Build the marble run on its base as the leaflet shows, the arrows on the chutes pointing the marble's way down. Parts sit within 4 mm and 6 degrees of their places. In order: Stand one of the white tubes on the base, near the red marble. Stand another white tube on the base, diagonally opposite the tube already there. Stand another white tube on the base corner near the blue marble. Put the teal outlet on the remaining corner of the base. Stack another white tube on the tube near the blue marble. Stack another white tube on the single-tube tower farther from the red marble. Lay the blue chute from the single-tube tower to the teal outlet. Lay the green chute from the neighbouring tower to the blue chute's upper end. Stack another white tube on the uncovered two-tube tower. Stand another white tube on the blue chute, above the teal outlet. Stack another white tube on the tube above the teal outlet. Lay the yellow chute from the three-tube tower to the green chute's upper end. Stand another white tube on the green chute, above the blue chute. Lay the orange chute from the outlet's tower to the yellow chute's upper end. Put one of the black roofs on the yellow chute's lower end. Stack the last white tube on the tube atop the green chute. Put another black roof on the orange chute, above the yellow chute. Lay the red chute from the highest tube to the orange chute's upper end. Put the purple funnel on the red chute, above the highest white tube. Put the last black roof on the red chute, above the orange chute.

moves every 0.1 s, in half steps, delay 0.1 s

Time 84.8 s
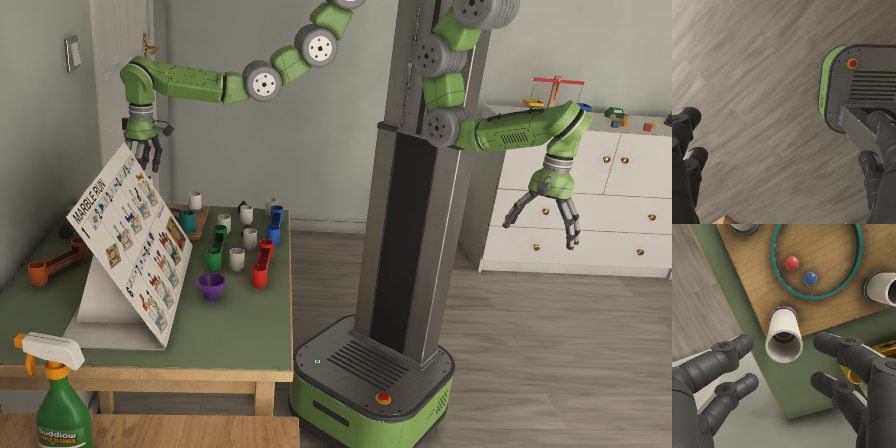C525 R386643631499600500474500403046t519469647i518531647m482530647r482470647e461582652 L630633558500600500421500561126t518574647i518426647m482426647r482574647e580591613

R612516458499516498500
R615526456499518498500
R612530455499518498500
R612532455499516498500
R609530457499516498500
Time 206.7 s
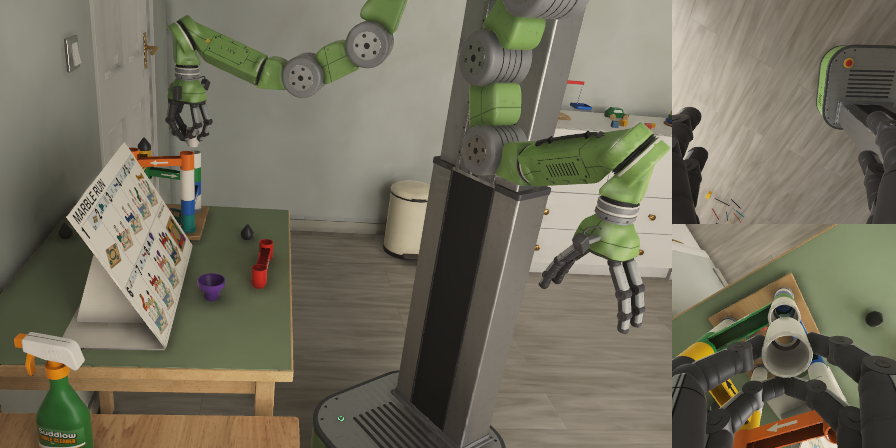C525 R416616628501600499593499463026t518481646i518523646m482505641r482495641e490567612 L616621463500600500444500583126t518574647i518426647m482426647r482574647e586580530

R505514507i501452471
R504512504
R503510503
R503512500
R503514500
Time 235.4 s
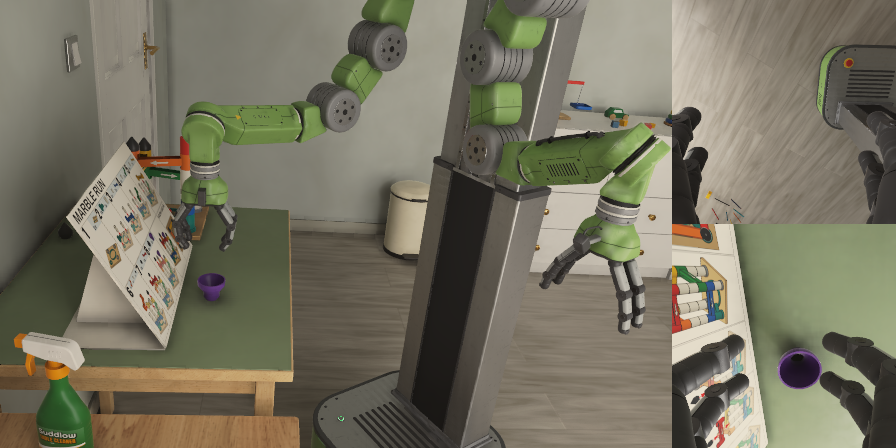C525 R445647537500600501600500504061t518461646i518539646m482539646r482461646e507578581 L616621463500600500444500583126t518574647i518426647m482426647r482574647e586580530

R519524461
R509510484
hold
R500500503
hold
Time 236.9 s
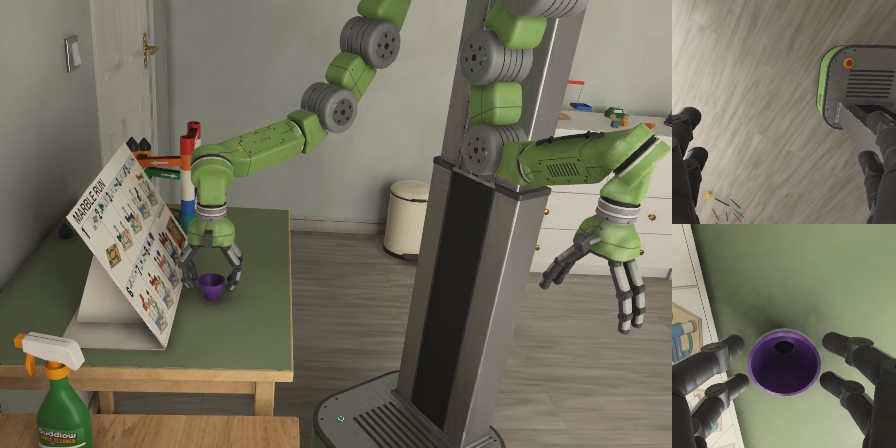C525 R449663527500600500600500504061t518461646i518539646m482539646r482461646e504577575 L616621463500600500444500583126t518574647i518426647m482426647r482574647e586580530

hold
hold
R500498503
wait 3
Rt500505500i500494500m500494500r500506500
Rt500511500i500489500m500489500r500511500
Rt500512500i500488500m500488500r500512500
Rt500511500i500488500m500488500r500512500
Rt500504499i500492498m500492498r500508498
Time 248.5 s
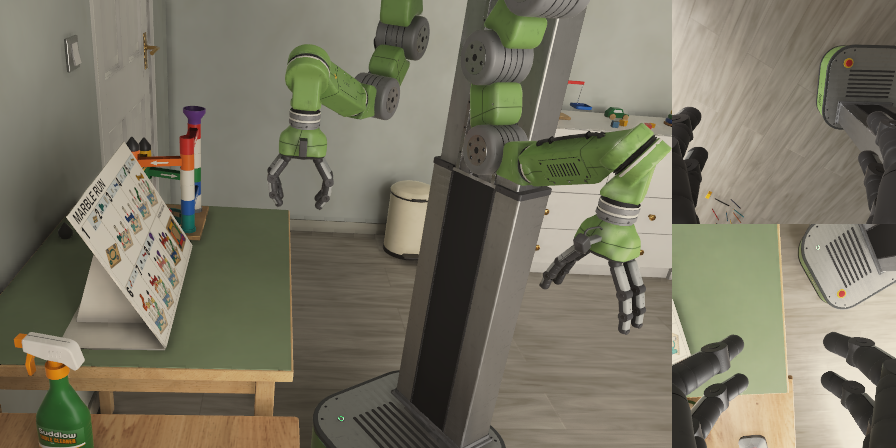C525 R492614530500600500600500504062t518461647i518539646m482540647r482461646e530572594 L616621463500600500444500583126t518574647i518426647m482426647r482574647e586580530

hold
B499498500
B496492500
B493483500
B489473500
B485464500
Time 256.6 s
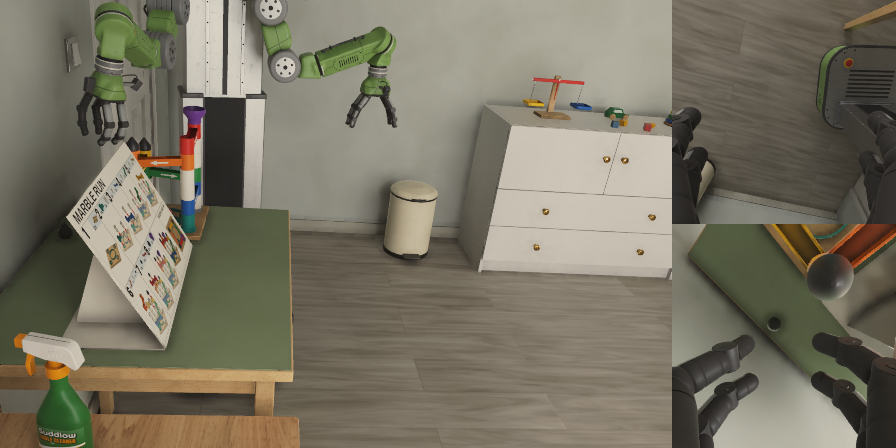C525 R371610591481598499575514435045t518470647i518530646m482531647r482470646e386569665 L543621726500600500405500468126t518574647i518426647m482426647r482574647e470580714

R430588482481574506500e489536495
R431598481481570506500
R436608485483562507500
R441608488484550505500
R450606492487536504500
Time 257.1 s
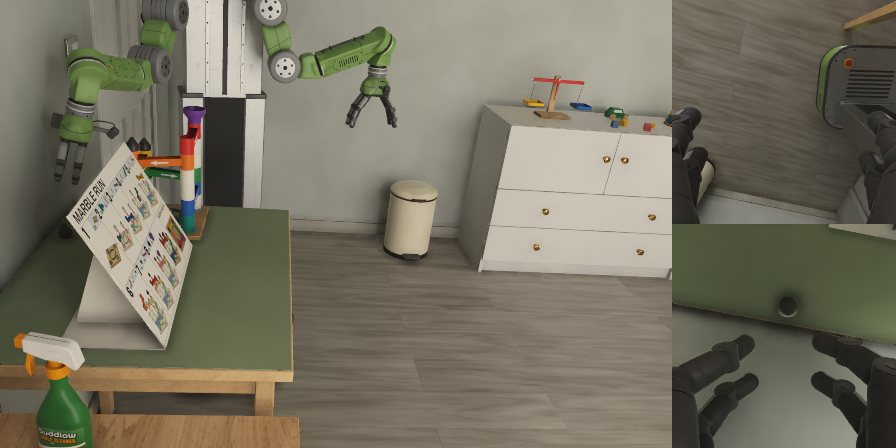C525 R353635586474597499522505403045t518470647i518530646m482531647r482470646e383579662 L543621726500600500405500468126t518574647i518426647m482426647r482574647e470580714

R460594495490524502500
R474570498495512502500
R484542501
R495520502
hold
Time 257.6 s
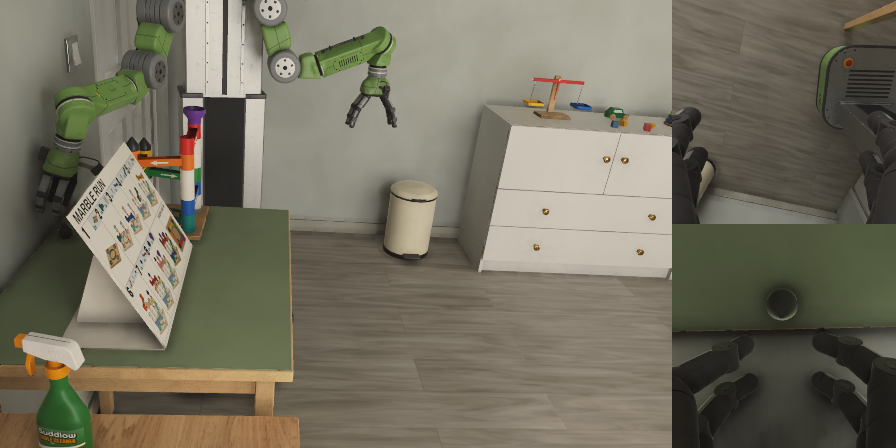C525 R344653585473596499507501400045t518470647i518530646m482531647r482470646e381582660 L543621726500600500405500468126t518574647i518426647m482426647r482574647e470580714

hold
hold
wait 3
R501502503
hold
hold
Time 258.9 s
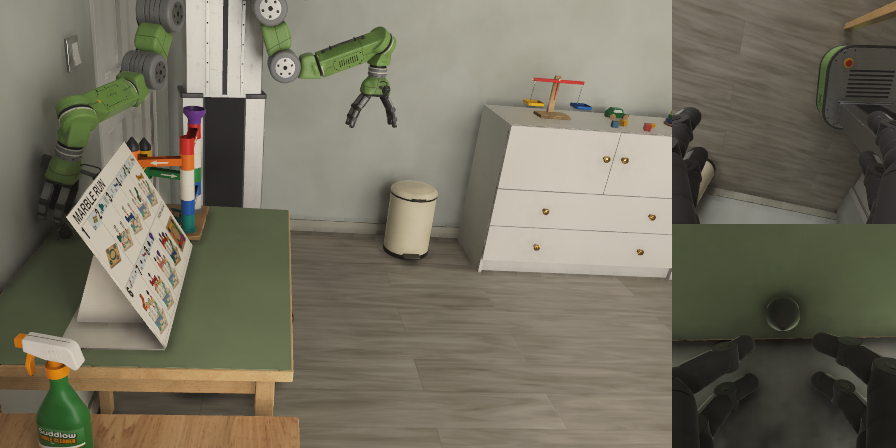C525 R345659585472596498508500400045t518470647i518530646m482531647r482470646e380582659 L543621726500600500405500468126t518574647i518426647m482426647r482574647e470580714

R500542500
R501526503
R501512503
R501506503
hold
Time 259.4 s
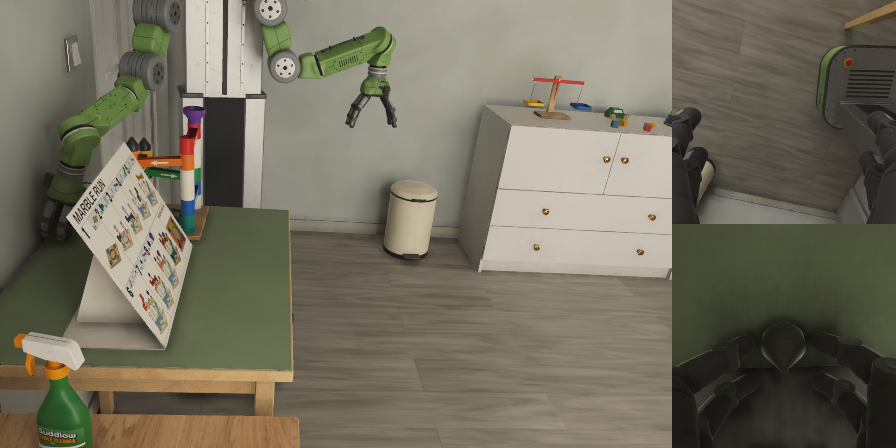C525 R345669585473596498507500400045t518470647i518530646m482531647r482470646e380582657 L543621726500600500405500468126t518574647i518426647m482426647r482574647e470580714

hold
hold
Rt500506500i500495500m500494500r500505500
Rt500511500i500489500m500489500r500511500
Rt500512500i500488500m500488500r500512500
Rt500511500i500488500m500488500r500512500
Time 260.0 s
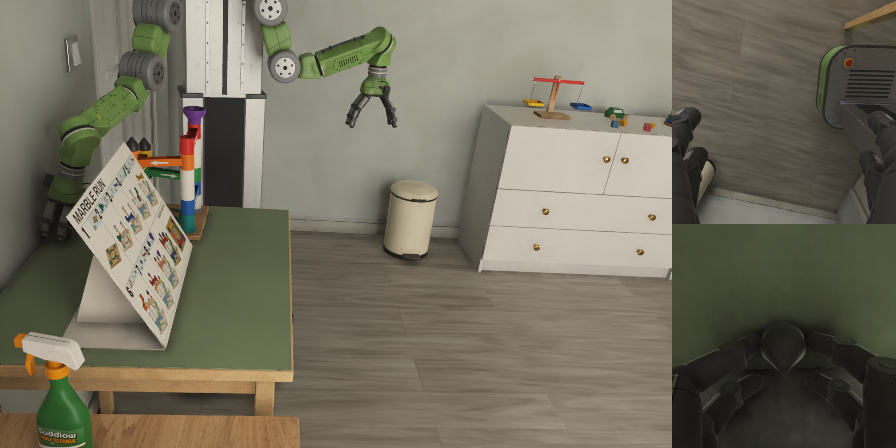C525 R345669585473596498507500400031t518477647i518524647m482524647r482476647e380582657 L543621726500600500405500468126t518574647i518426647m482426647r482574647e470580714

Rt500506497i500491497m500492497r500507497
Rt500518492i500473488m500478489r500522490
Rt501529484i500458475m500466478r500534479
Rt501533482i500455473m500468479r500532479
R499490502t500535481i500454472m500473483r500527482
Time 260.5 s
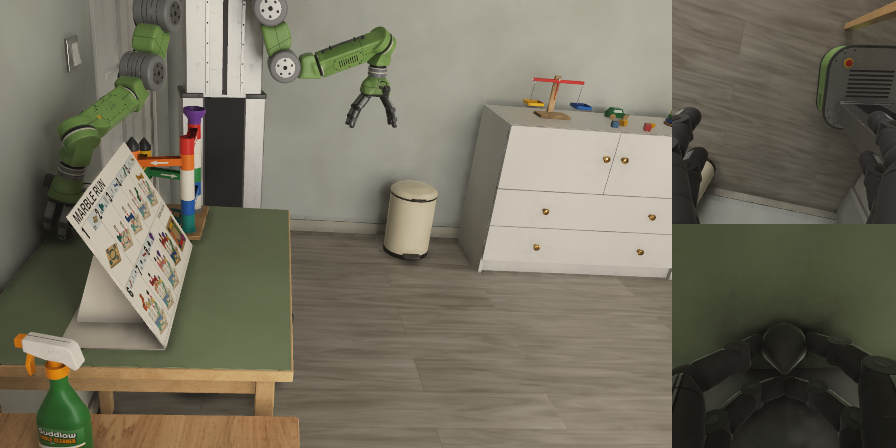C525 R345669585473596498507500400027t518479646i518522646m482505640r482495640e380583657 L543621726500600500405500468126t518574647i518426647m482426647r482574647e470580714

R499476502
R502460501t500534482
R509450500
R519434498500496500500
R528410494500492500500
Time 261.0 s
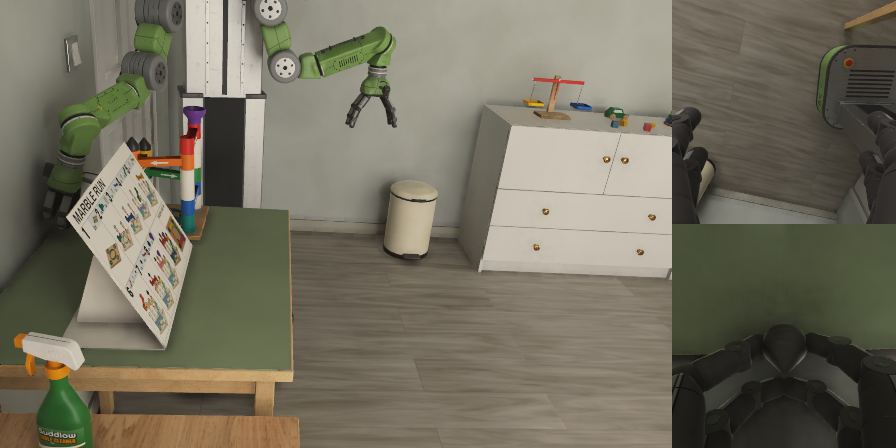C525 R346661585473596498507500400026t519480646i518522646m482504640r482495640e381583659 L543621726500600500405500468126t518574647i518426647m482426647r482574647e470580714

R530388490501486498500
R528376490503480499500
R531374489503476499500
R539378489501472498500
R552384486501468498500
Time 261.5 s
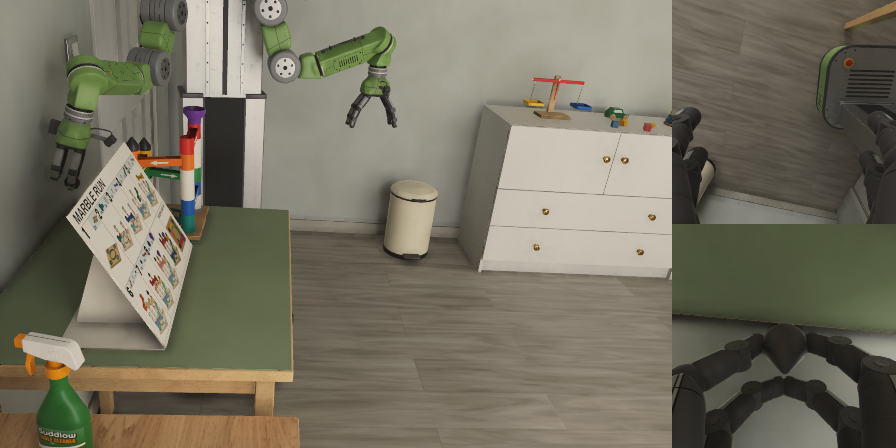C525 R353635582474596494521500402026t519480646i518522646m482504640r482495640e383580662 L543621726500600500405500468126t518574647i518426647m482426647r482574647e470580714

R564388481501466498500
R573392477503466499500
R579396478503464499500
R578412479500466500500
R573434486500472500500
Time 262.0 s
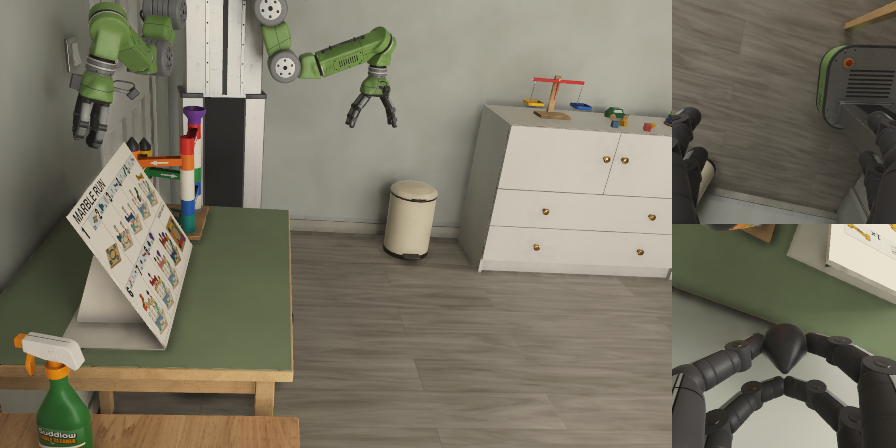C525 R370607577477597487548500412026t519480646i518522646m482504640r482495640e386573657 L543621726500600500405500468126t518574647i518426647m482426647r482574647e470580714

R568458494500478500500
R564476499500482500500
R563490508500484500500t499534482i501454472
R566498516500484500500i501454472
R577502535500484500500i501454472
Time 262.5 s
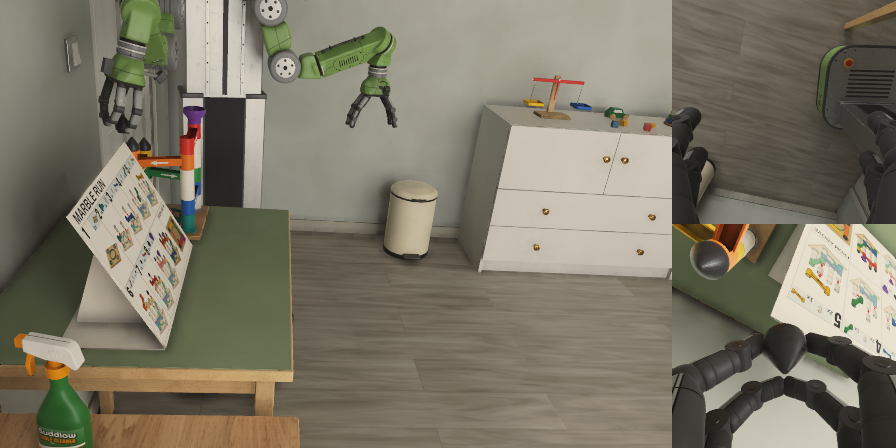C525 R388596575480596483565500424026t519480646i518522646m482504640r482495640e391568655 L543621726500600500405500468126t518574647i518426647m482426647r482574647e470580714

R587500554498482499500i501454472
R591498572500484500500i501454472
R586496578500488500500i501454472e508494554
R569496567500494500500i501454472e502484544
R546498546i501454472e501486530
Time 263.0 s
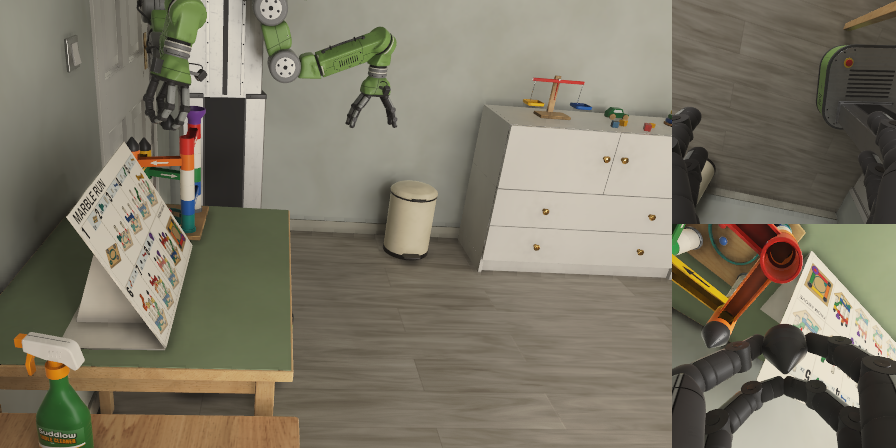C525 R411596590482596479575500434026t518480646i518522646m482504640r482495640e394569666 L543621726500600500405500468126t518574647i518426647m482426647r482574647e470580714

R523500525i501454472
R509500509i501454472
Ri501454472
Ri501454472
Ri501454472
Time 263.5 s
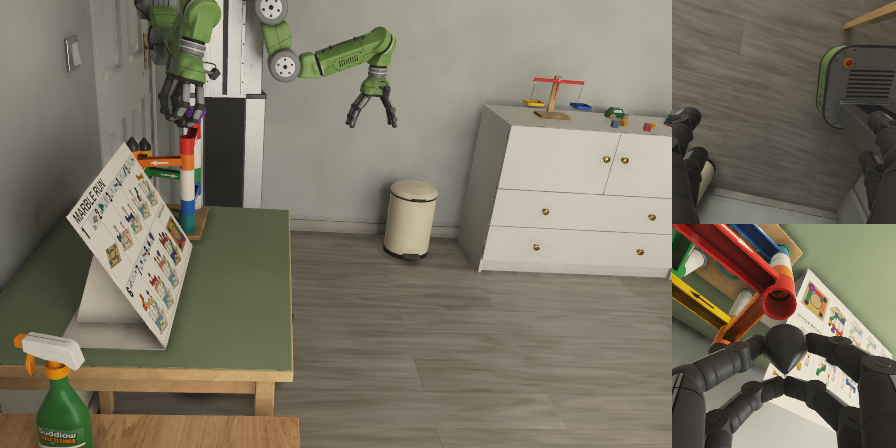C525 R416596595482596479575500434026t518480646i518522646m482504640r482495640e395567670 L543621726500600500405500468126t518574647i518426647m482426647r482574647e470579714

Ri501454472
Ri501454472
R496498503i501454472
Ri501454472
Ri501454472
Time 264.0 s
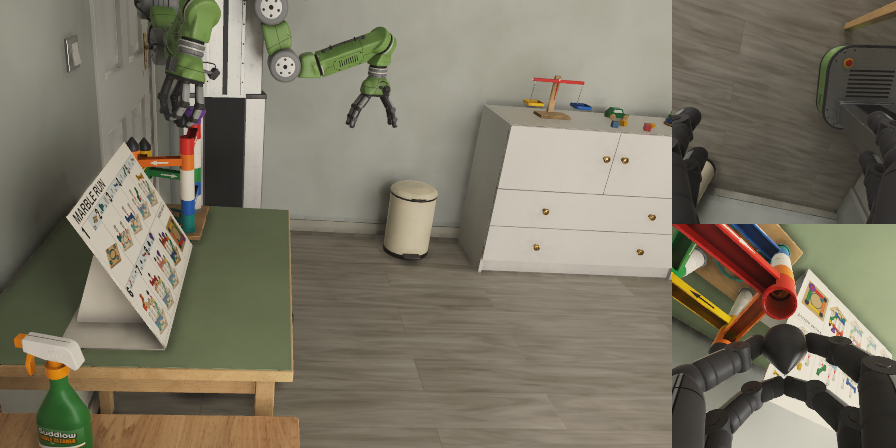C525 R416596595482596479575500434026t518480646i518522646m482504640r482495640e395567670 L543621726500600500405500468126t518574647i518426647m482426647r482574647e470579714

Ri501454472
Ri501454472
Ri501454472
R500502504i501453472
R503506508i501453472
R503510511i501454472
R504512513i501454472
R504514513i501453472
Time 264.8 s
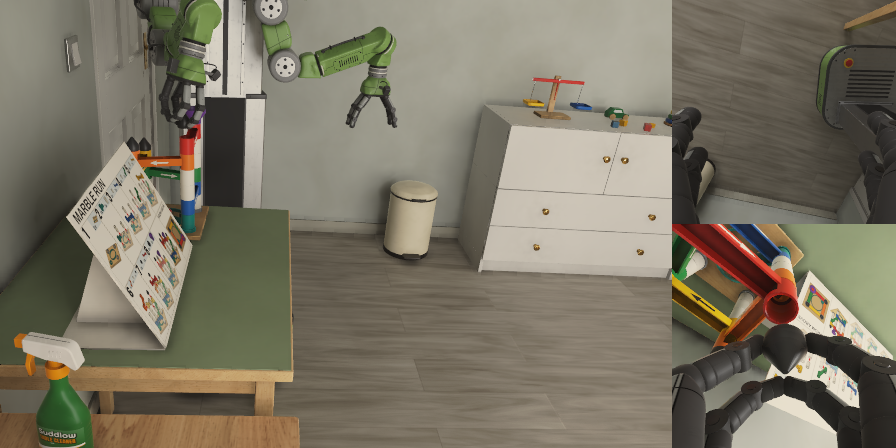C525 R416597596482596479575500434026t518480646i518522646m482504640r482495640e394568671 L543621726500600500405500468126t518574647i518426647m482426647r482574647e470579714

R503514511i501453472
R503512508i501453472
R503512508i501453472
R502510505i501453472
R499510502i501453472
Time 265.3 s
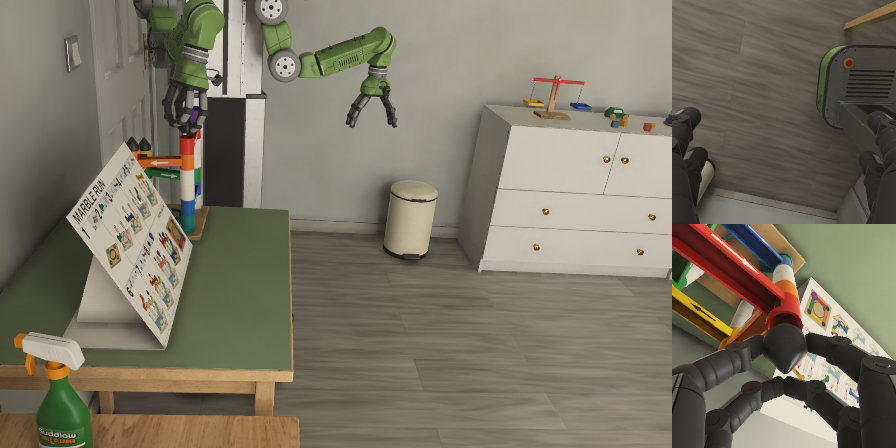C525 R418601598482596479575500434026t518480646i518522646m482504640r482495640e394570673 L543621726500600500405500468126t518574647i518426647m482426647r482574647e470579714

R499510502i501453472
R499514502i501453472
R499516502i501453472
R497516501i501453472
R496518503i501453472
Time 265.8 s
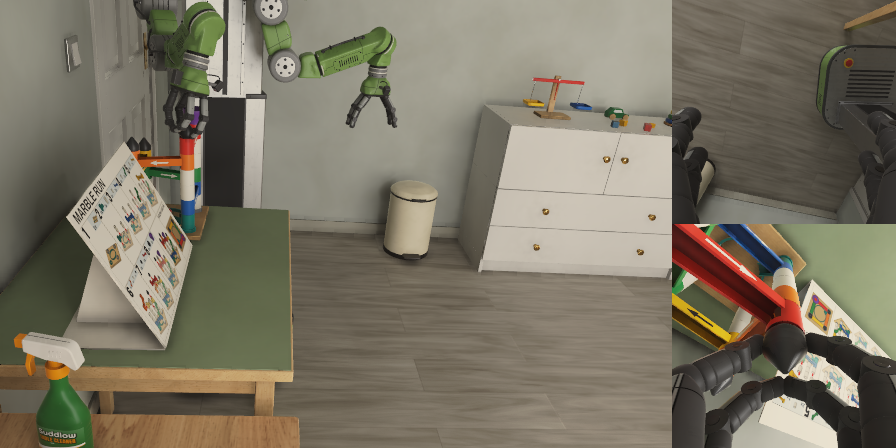C525 R418604599482596479575500434026t518480646i518522646m482504640r482495640e393572673 L543621726500600500405500468126t518574647i518426647m482426647r482574647e470579714

R496518503i501453472
R498518504i501454472
Rt501533483i501453472
Ri501453472
hold
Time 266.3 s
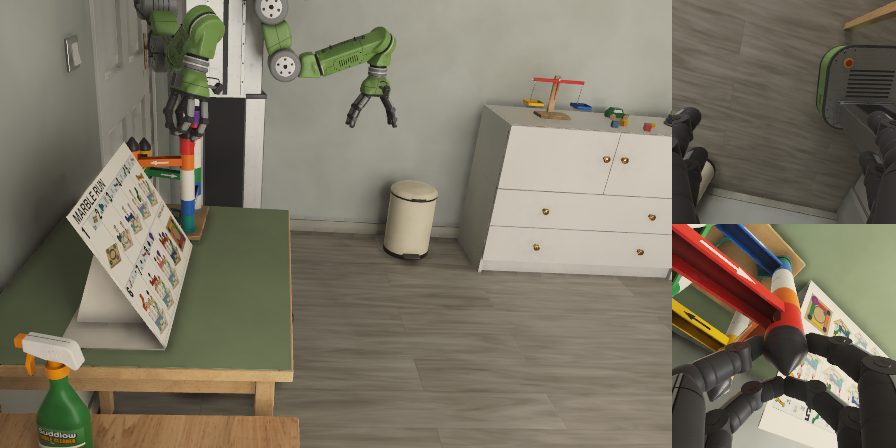C525 R418606599483596479575499434026t518480646i518522646m482504640r482495640e393573674 L543621727500600500405500468126t518574647i518426647m482426647r482574647e469579714

R496516503t500526488i500463482m500480488r500521488
R496510503t500509497i500486496m500492497r500508497
R496502503t500499500i500500501m500500501r500499500
Ri500501500m500501500
R497502501t500498500i500501500m500501499r500499499
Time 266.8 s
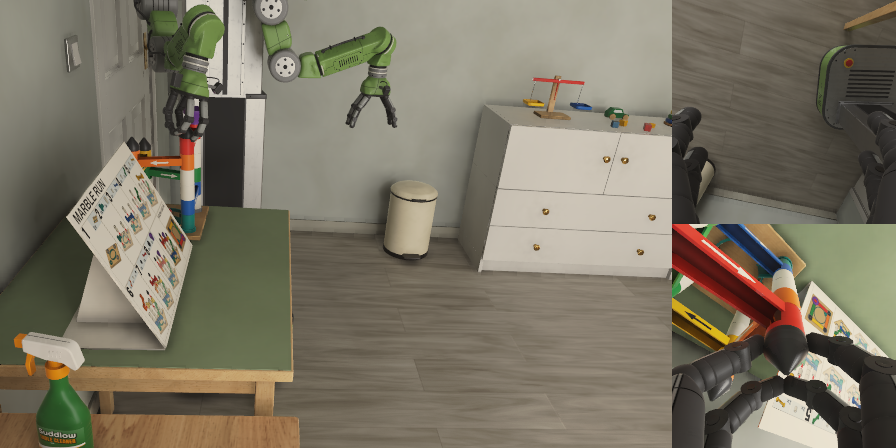C525 R418606599483596479575499434028t518480646i518523646m482505641r482494641e393573674 L543621726500600500405500468126t518574647i518426647m482426647r482574647e470579714

Rt500498500i500501499m500502499r500499499
R499498502t500494500i500504500m500508501r500492501
Rt500490500i500509500m500518504r500483504
Rt500493500i500507500m500519504r500482504
Ri500503500m500516504r500486504
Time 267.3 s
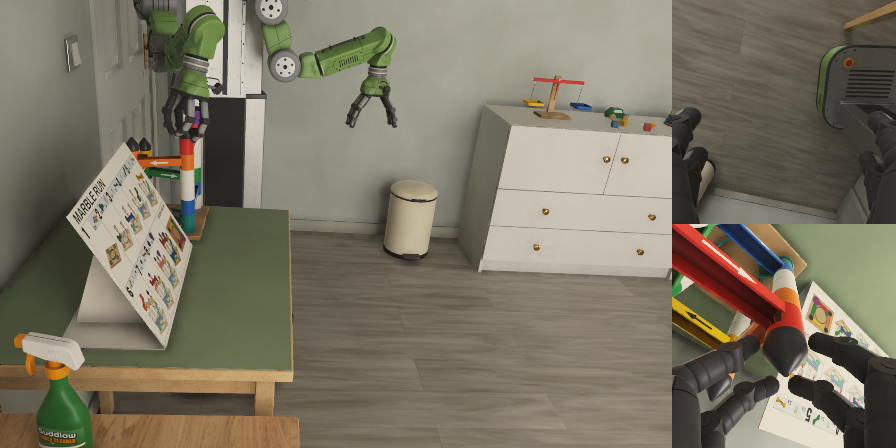C525 R418606599482596479575500434041t518472646i518529646m482514642r482485643e393573674 L543621726500600500405500468126t518574647i518426647m482426647r482574647e470579714

Ri500499500r500492502
R497496501t500498500i500501500m500508501r500493501
R497484501t500492500i500507500m500511500r500489500
R500470504m500509500
R510454507501502498500
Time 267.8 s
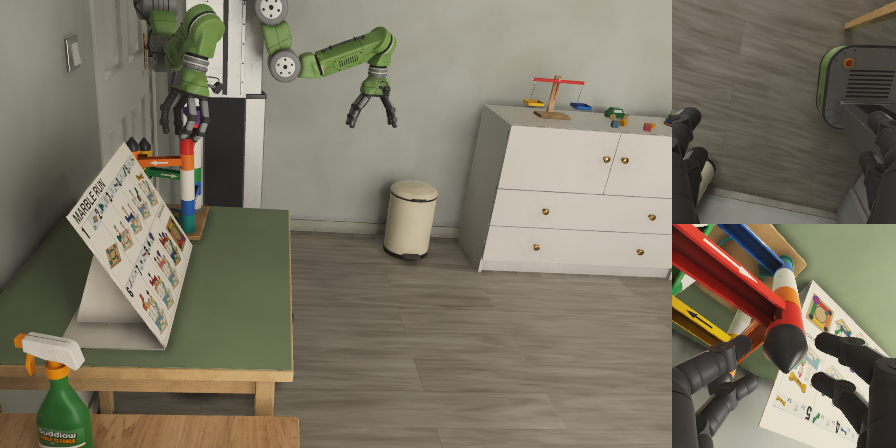C525 R418605599482596479575500434052t518466646i518534646m482533646r482468646e393572674 L543621726500600500405500468126t518574647i518426647m482426647r482574647e470579714

R520446513500510496500e507456495
R543452522502528487500e510446494
R564466533505544482500e514448491
R575478538509558478500e517458489
R578486540510564476500e518466487
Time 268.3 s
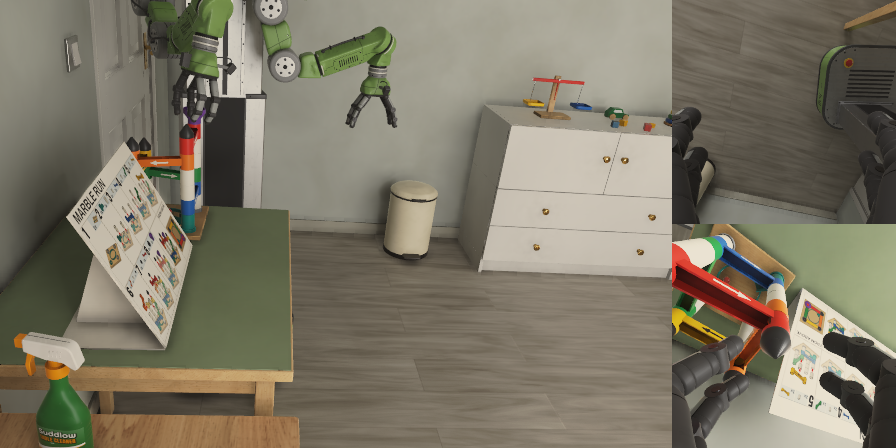C525 R426594603486598483562496422062t518461646i518539646m482538646r482461646e395562672 L543621726500600500405500468126t518574647i518426647m482426647r482574647e470579714

R583490540511566479500e521474486
R585492541512564481500e522480487
R578494540511552483500e524490488
R569496537508536488500
R552496529505520494500
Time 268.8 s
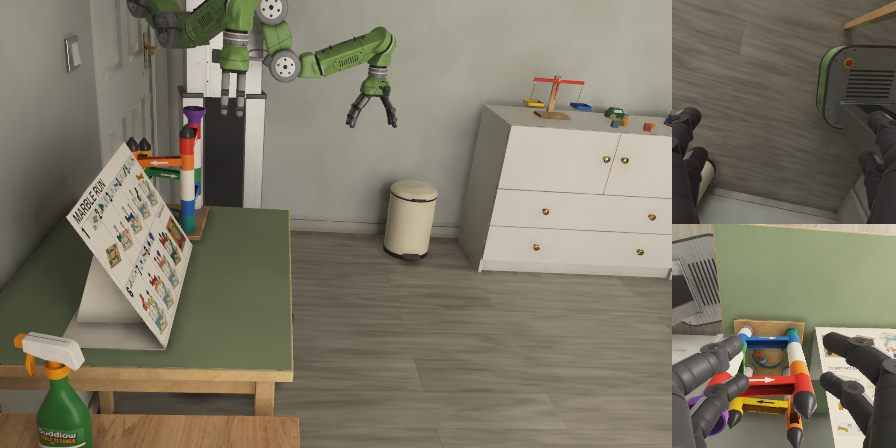C525 R446591612496600496515497401062t518461646i518539646m482538646r482461646e401556669 L543621726500600500405500468126t518574647i518426647m482426647r482574647e470579714

R533496519
R515498510501502498500
hold
hold
hold
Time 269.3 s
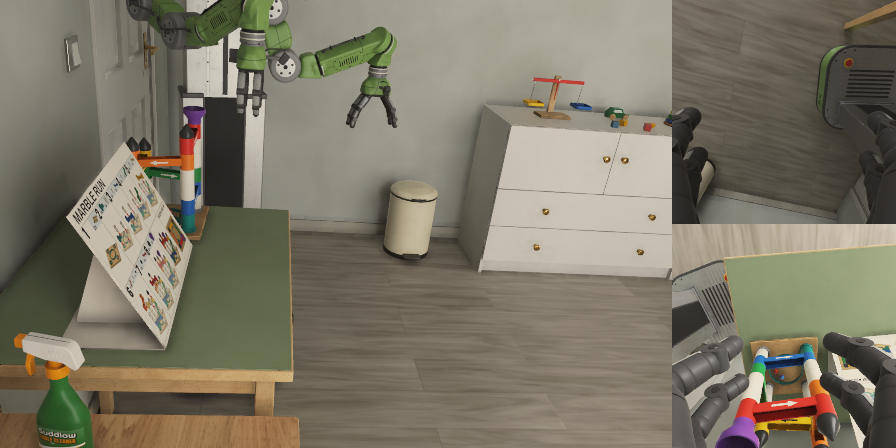C525 R456591618499600500502500400062t518461646i518539646m482538646r482461646e404556668 L543621726500600500405500468126t518574647i518426647m482426647r482574647e470579714

hold
hold
R498500499
R496500498
hold
hold
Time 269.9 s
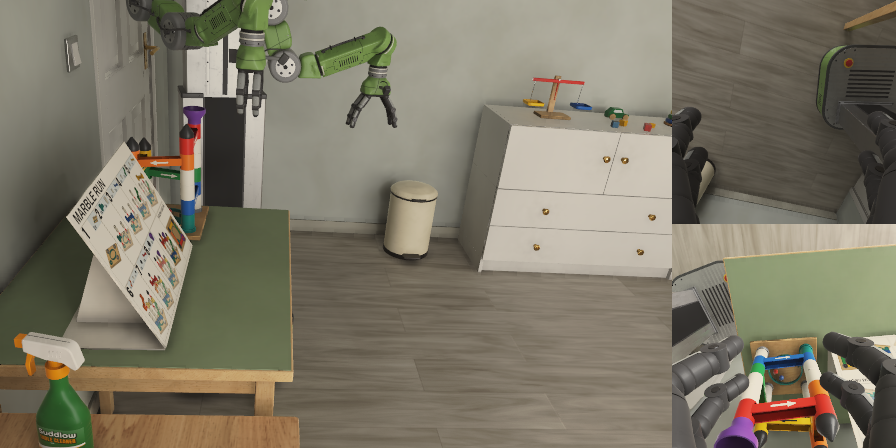C525 R456591617500600500502500400062t518461646i518539646m482538646r482461646e404556668 L543621726500600500405500468126t518574647i518426647m482426647r482574647e470579714

hold
hold
hold
hold
hold
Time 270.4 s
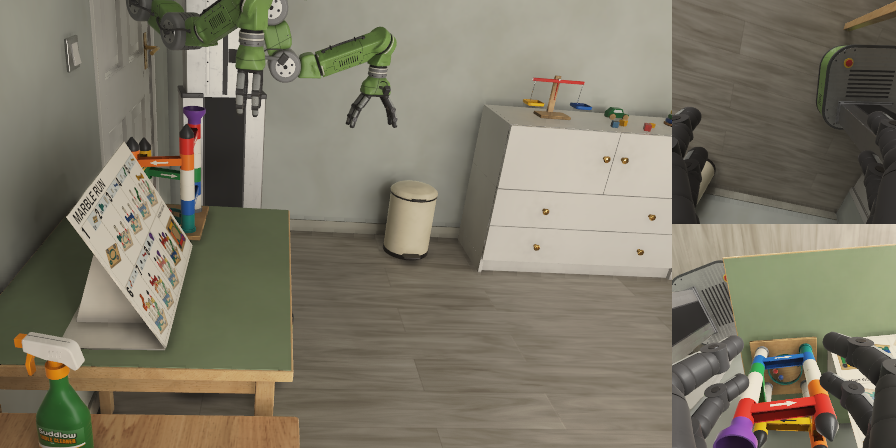C525 R456591617500600500502500400062t518461646i518539646m482538646r482461646e404556668 L543621726500600500405500468126t518574647i518426647m482426647r482574647e470579714

hold
hold
hold
hold
hold
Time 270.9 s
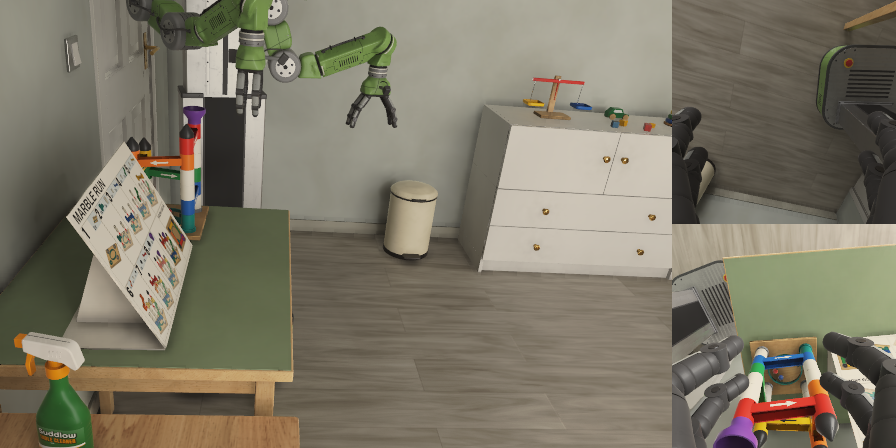C525 R456591617500600500502500400062t518461646i518539646m482538646r482461646e404556668 L543621726500600500405500468126t518574647i518426647m482426647r482574647e470579714

done
